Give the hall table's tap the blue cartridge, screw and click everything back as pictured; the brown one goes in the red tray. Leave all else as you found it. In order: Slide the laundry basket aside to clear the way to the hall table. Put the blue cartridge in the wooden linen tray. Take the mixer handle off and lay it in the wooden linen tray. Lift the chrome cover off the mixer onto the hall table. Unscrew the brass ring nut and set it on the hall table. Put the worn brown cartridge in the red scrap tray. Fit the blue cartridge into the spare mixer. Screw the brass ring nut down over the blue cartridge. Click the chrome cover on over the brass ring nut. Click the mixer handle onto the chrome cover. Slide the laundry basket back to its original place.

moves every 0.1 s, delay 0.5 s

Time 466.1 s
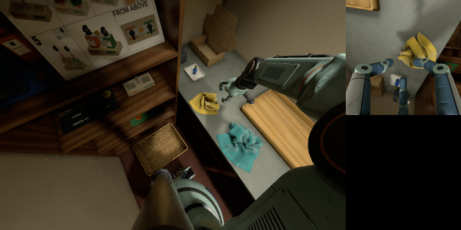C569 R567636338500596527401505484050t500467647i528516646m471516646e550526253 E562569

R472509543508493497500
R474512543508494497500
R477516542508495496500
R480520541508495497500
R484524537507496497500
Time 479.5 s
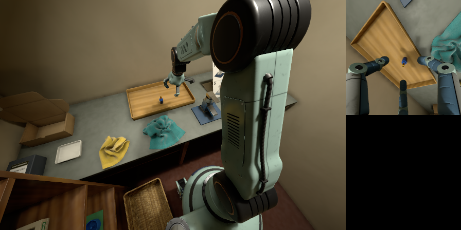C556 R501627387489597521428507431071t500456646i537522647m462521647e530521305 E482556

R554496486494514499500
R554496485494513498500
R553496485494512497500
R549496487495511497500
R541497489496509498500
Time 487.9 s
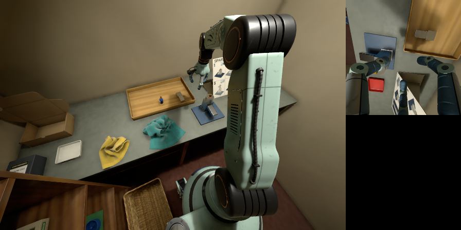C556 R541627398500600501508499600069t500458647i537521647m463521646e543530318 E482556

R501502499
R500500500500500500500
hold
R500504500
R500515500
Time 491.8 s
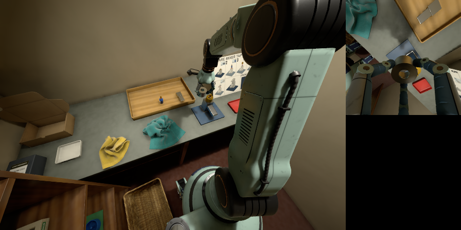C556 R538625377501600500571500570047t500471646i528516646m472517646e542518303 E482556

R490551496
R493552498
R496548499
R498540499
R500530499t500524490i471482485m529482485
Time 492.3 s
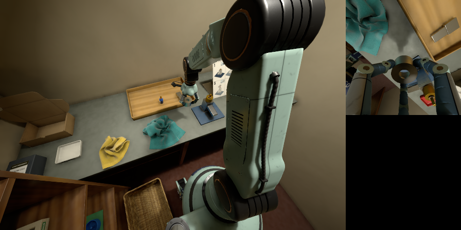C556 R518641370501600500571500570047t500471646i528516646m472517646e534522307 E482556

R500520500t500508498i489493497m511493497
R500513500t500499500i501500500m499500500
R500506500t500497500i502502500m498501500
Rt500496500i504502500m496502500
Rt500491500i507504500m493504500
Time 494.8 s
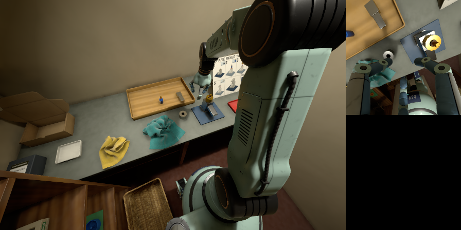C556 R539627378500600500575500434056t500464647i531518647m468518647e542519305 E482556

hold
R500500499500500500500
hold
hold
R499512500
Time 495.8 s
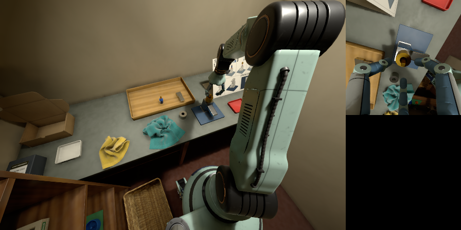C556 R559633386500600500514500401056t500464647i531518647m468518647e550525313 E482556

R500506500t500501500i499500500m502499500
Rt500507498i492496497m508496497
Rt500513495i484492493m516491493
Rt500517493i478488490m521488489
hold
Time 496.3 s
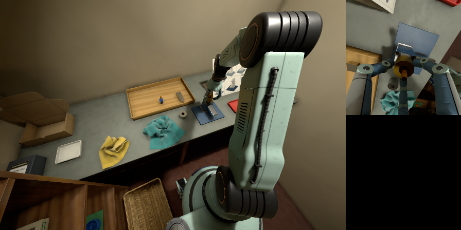C556 R559646386500600500514500401045t500470647i527516647m474515647e551530318 E482556

hold
R500500499500477500500t500523489i471484484m529483483
R500500499500454500500t500526487i467482480m532481479
R500500499500446500500t500527487m533482479
R500499499500445500500m534482479
R500499499500444499500i468481480
R501499499500444499500
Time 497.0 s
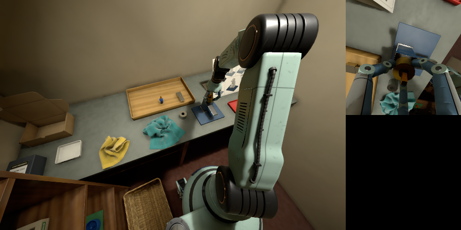C556 R559647386500600500514500401040t500473646i526514646m476514646e551530319 E482556

R501499499500444500500
R501499499499445500500
R502499499500445500500
R502500500500445500500
R501499500500445499500
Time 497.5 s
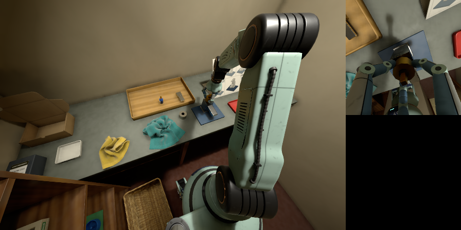C556 R559647386500600500589500454040t500473646i525515646m476513646e551530319 E482556

R501499500500444499500
R502500500500445500500
R502499501500445500500
R501499501500445499500
R501500501500445499500
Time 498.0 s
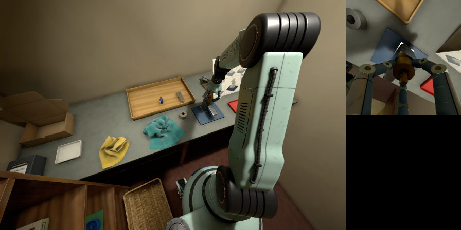C556 R559647386500600500585500553040t500473646i525514646m476513646e551530319 E482556

R501499501500444500500
R501499501500445500500
R500500501500446499500
R500499501500445499500
R500499501500444500500
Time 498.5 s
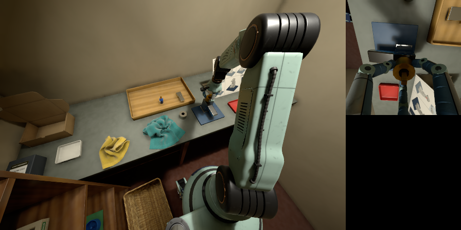C556 R560647386500600500498500600040t500473646i525514646m476513646e551530319 E482556

R500500501500444500500
R499499501500445499500
R499499501500444499500
R499500500500445500500i467482480m534483479
R499499500500445500500t500520491i474486487m527487486
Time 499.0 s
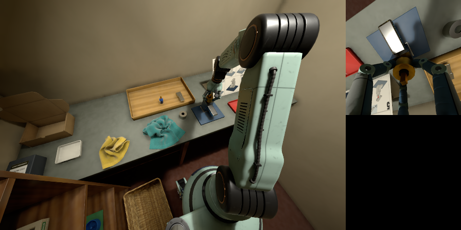C556 R560647386500600500413500549040t500473646i525514646m476513646e551530319 E482556

R499499500500444500500t500507498i490495497m510495497
R499500500500448500500t500499500i501500500m499500500
R499500500500468500500t500497500i502501500m497501500
R500500500500489500500t500495500i504502500m496502500
Rt500492500i506503500m494505500
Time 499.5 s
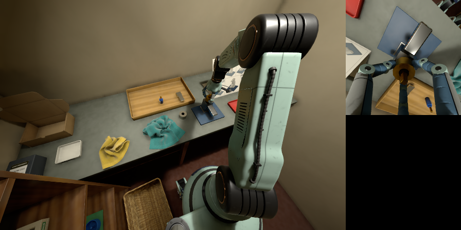C556 R559647386500600500414500450040t500473646i525514646m476513646e551530319 E482556

R500500499500500500500t500494500m495504500
Ri502501500m497502500
R500500500500502500500
R500500500500519500500i499500500
R500500500500541500500
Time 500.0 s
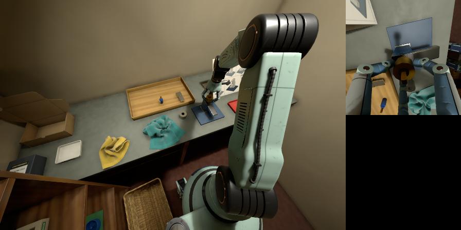C556 R559647386500600500467500406047t500469646i528516646m473515647e551530319 E482556

R500500500500553500500
R500500500500555500500
R500500500500556500500
R500500500500555500500
R500500500500556500500
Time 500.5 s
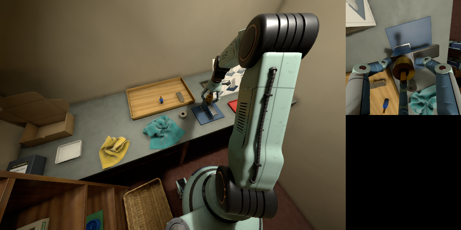C556 R559647386500600500457500410057t500463646i532518647m469518647e551530319 E482556

R500500500500556500500
R500500500501556500500
R500500500501556500500
R500500500500555501500
R500500500500555501500
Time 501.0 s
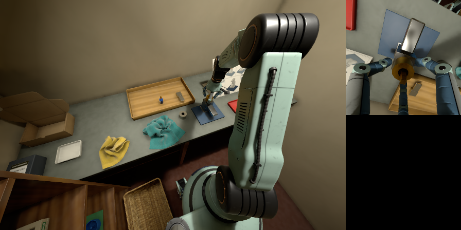C556 R559647386500600500401500490057t500463646i532519647m469518647e551530319 E482556

R501500500500555500500
R500500500500555500500
R500500500500555500500
R500500500500555500500
R500500500501555500500
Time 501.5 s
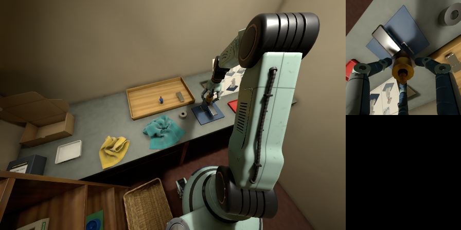C556 R559647386500600500442500582057t500463646i532519647m469518647e551530319 E482556

R500500500501555500500
R500500500500555501500
R500500500500556501500
R500500500500556500500
R500500500501556500500
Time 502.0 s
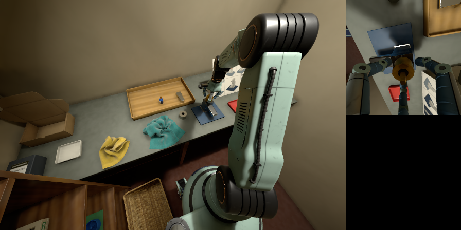C556 R559647386500600500541500591057t500463646i532519647m469518647e551530319 E482556

R500500500501556500500
R500500500500556500500
R500500500500556500500
R500500500500556500500t500503500i497498500m503498500
R500500500500555500500t500505500i496497500m505498500
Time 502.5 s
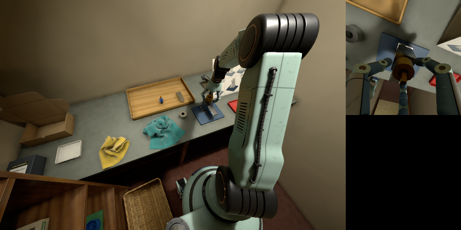C556 R559647386500600500599500510057t500463646i532519647m469518647e551530319 E482556

R500500500500554500500i496497500m505498500
R500500500500537500500t500504500i496498500m505497500
R500500500500515500500t500504500i496498500m504497500
Rt500504500i496498500m504497500
Rt500499500i499500500m501499500
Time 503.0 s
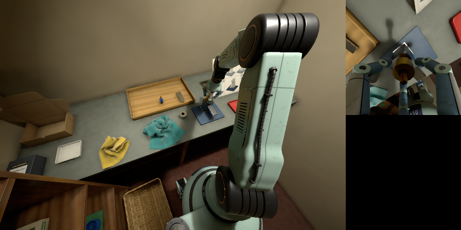C556 R559647386500600500558500419056t500464646i531518647m469518647e551530319 E482556

R500500500500498500500t500505498i493496497m508495497
R500500500500481500500t500512496i485492494m516490493
R500500500500459500500t500517494i479488490m522487489
R500500500500448500500
R500500500500445500500i481488491
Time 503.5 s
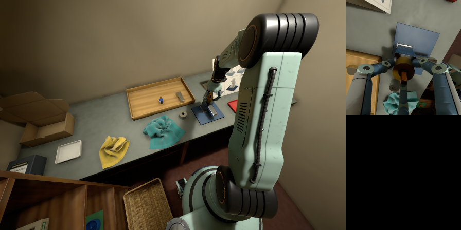C556 R559647386500600500508500400044t500470647i526515647m474515647e551530319 E482556

R500499500500444500500
R500499500500444500500
R500500500500444500500
R500499500500444500500
R500499500500445500500
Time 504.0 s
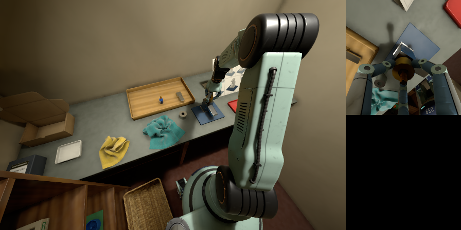C556 R559647386500600500555500416041t500472646i524515646m475514646e551530319 E482556

R500500500500444500500
R500499500500444499500
R500499500500444499500
R500500500500445500500
R500500500500444500500
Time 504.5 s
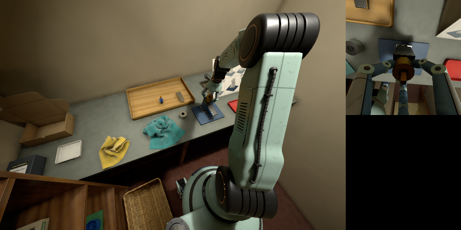C556 R559647386500600500600500506041t500472646i524515646m475514646e551530319 E482556

R500499500500444499500
R500499500500444499500
R500500500499444500500i482487491m521489490
R500500500499444500500
R500499500500445500500
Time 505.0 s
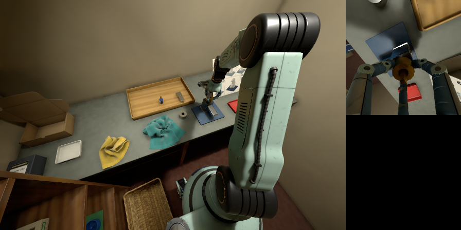C556 R559647386500600500545500589041t500472646i524514646m475514646e551530319 E482556

R500499500500444500500
R500500500500444499500
R500500500500444499500
R500499500500444500500
R500499500500444500500
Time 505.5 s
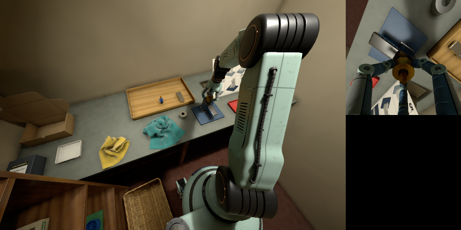C556 R559647386500600500445500584041t500472646i524514646m476514646e551530319 E482556

R500499500500444500500
R500499500500445500500t500513495i484490493m518490492
R500500500500445500500t500506498i493496497m508496497
R500500500500446500500t500499500i501500500m499500500
R500499500500463500500t500497500i502501500m498501500
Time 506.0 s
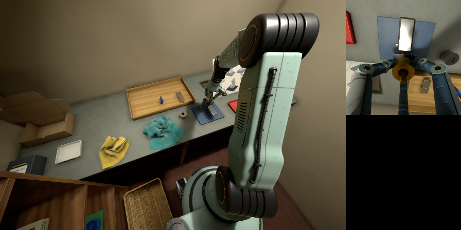C556 R559647386500600500400500494041t500472646i525514646m476514646e551530319 E482556

R500500500500485500500t500496500i504502500m496502500
Rt500494500i506503500m494504500
Rm495503500
R500500500500502500500i503502500
R500500500500519500500
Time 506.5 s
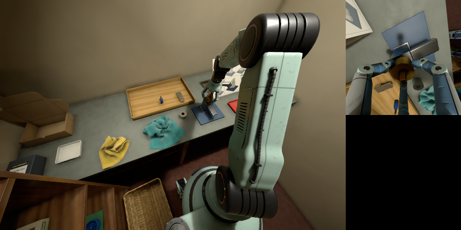C556 R559647386500600500455500411043t500471646i526515646m475515647e551530319 E482556

R500500500500541500500
R500500500500553500500
R500500500500555500500
R500500500500555500500
R500500500500556500500
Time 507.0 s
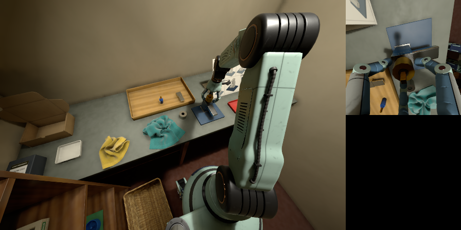C556 R559647386500600500466500406057t500464646i532518646m469518647e551530319 E482556

R500500500500556500500
R500500500500556500500
R500500500501556500500
R500500500501556500500
R500500500500555501500
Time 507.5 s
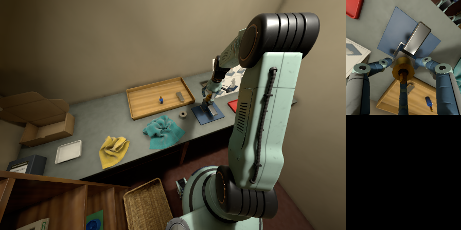C556 R559647386500600500405500470058t500464646i532519646m468519647e551530319 E482556

R500500500500556501500
R500500500500555500500
R500500500500556500500
R500500500500555500500
R500500500500555500500
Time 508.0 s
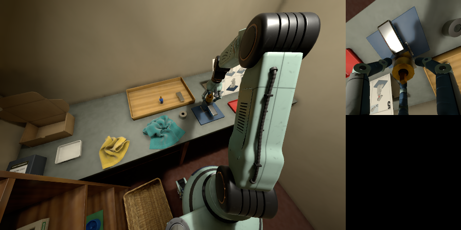C556 R559647386500600500426500567058t500464646i532519646m468519647e551530318 E482556

R500500500501555500500
R500500500501556500500
R500499500500556501500
R500500500500555501500
R500500500501556500500
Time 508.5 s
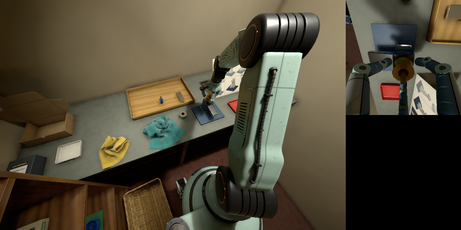C556 R559647386500600500522500598058t500464646i532519646m468519647e551530319 E482556

R500500500500556500500
R500500500500556500500
R500500500500555500500
R500500500501555500500
R500500500501556500500t500503500i497498500m503498500
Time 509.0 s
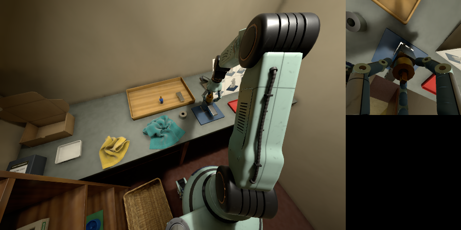C556 R559647386500600500595500531058t500464646i532519646m468519647e551530319 E482556

R500500500500556500500t500504500i496498500m504497500
R500500500500553500500t500504500i496498500m504497500
R500500500500537500500t500504500i496498500m504497500
R500500500500516500500t500504500i496498500m505498500
Rt500504500i496498500m505498500
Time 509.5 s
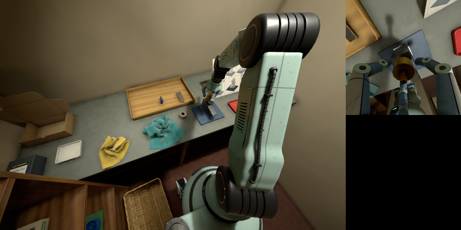C556 R559647386500600500574500433058t500464646i532519646m468519647e551530319 E482556

R500500500t500499500i496498500m501500500
R500500500500498500500t500504498i495497498m506496497
R500500500500481500500t500511496i487492495m514492494
R500500500500459500500t500517494i480488491m521488490
R500500500500447500500i481488491
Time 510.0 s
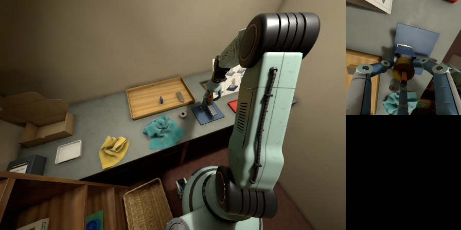C556 R559647386500600500508500400045t500469646i527516646m474515647e551530319 E482556

R500499500500444500500
R500499500500444500500i482487491
R500499500500444500500
R500499500500444500500
R500499500500445500500
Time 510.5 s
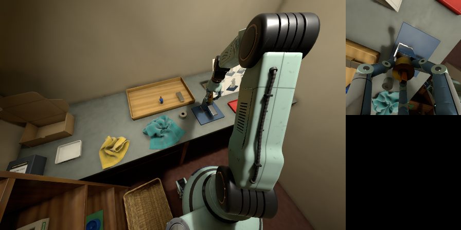C556 R559647386500600500536500407041t500471646i524515646m475513646e551530319 E482556

R500499500500444499500
R500499500500444499500
R500499500499444500500m521490491
R500500500499444500500
R500500500500444500500
